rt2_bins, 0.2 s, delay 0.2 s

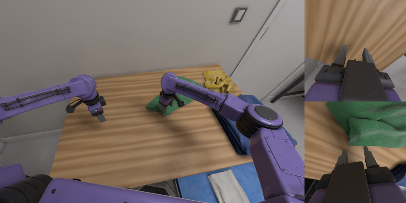R 548 -19 899, 4 -4 -100, 82 -57 6, 51. L 416 311 951, 0 0 -100, -82 -58 0, 50. Base. Head 8 52. Camera 125 10 1486, 61 8 -79, 14 -99 0

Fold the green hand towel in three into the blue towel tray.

0 128 128 121 127 127 109 116 128 128 128 128 128 128 120 128 128 128 128 128
